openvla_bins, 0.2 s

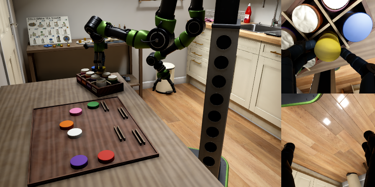R 163 -27 1719, 8 85 52, -93 -12 34, 126, tips 0 -75 146, 12 74 147, -12 74 147. L -215 -143 1349, 1 93 36, 12 -36 93, 41, tips 0 29 144, 12 -30 146, -12 -29 146. Base. Camera 1308, 0 -92 -39

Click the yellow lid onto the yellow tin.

128 128 128 128 128 128 255 128 128 128 128 128 128 128 128 128 127 132 130 128 128 128 53 128 128 128 128 128 128 128 128 128 128 128 128
